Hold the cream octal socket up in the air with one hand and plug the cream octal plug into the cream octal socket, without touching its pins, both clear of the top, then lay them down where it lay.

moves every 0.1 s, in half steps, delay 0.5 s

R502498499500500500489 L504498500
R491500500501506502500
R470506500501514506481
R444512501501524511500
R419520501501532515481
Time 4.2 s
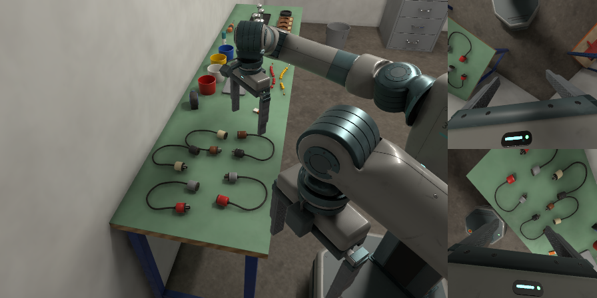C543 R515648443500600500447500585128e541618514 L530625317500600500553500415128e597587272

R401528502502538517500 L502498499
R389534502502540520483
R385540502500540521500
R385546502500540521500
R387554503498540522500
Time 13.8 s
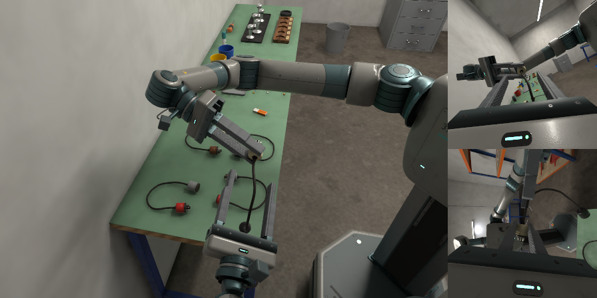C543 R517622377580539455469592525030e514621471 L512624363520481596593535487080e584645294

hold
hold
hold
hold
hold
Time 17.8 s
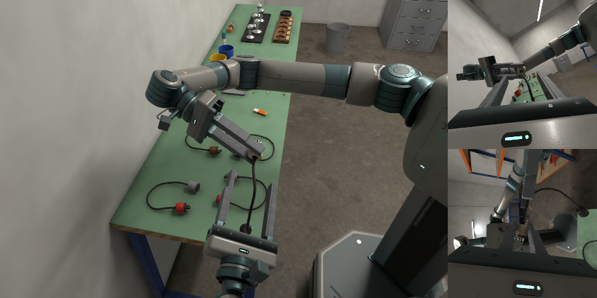C543 R517622377580539455469592525030e514621471 L512624363520481596593535487080e584645294

hold
hold
hold
hold
hold
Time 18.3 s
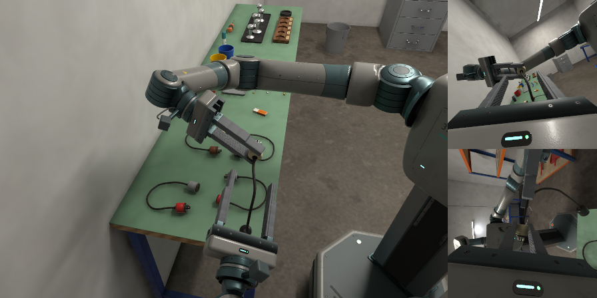C543 R517622377580539455469592525030e514621471 L512624363520481596593535487080e584645294

hold
hold
hold
hold
hold
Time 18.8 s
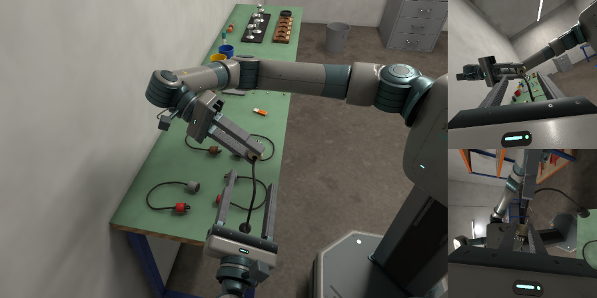C543 R517622377580539455469592525030e514621471 L512624363520481596593535487080e584645294

hold
hold
hold
hold
hold
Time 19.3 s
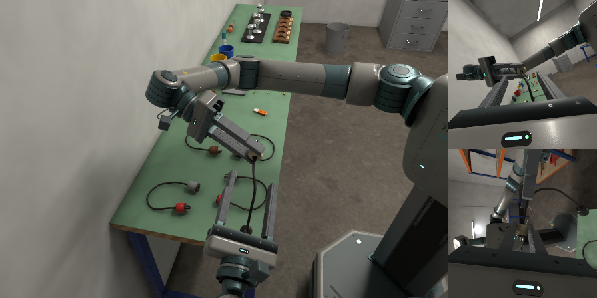C543 R517622377580539455469592525030e514621471 L512624363520481596593535487080e584645294

hold
hold
hold
hold
hold
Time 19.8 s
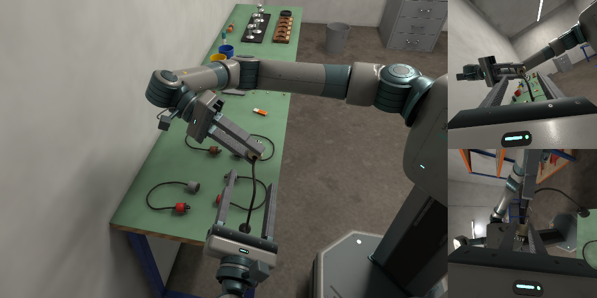C543 R517622377580539455469592525030e514621471 L512624363520481596593535487080e584645294

hold
hold
hold
hold
hold
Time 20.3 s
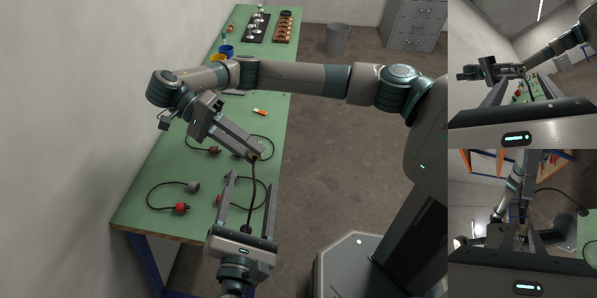C543 R517622377580539455469592525030e514621471 L512624363520481596593535487080e584645294

hold
hold
hold
hold
hold
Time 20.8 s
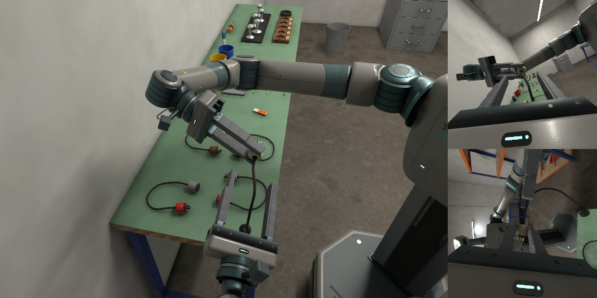C543 R517622377580539455469592525030e514621471 L512624363520481596593535487080e584645294

hold
hold
L507494512502500499495
L510492526
L513488545
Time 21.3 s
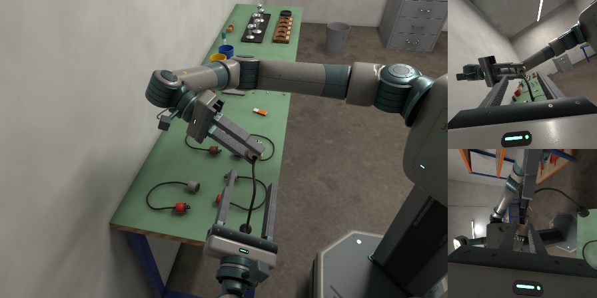C543 R517622377580539455469592525030e514621471 L512624363520481596593535487080e584645294

L514488554500502500500
L513486557
L513488552500502500494
L513488548
L513490541502500499494e497500511
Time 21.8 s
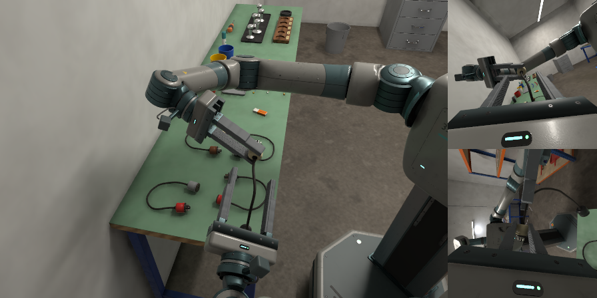C543 R517622377580539455469592525030e514621471 L513624366520480596593534487075e584646294

L511490533e499500510
L509492525
hold
L506496506
hold
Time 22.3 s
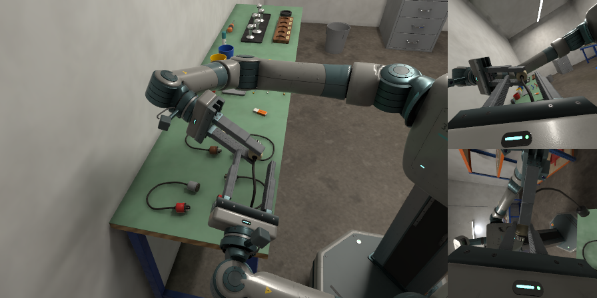C543 R517622378580539455469592525030e514621471 L515622378522480596593534486063e583648297

L504498500498500501460
L504498500498500501460
L504498500500500500460
L504498500500500500490
L504498500500500500490
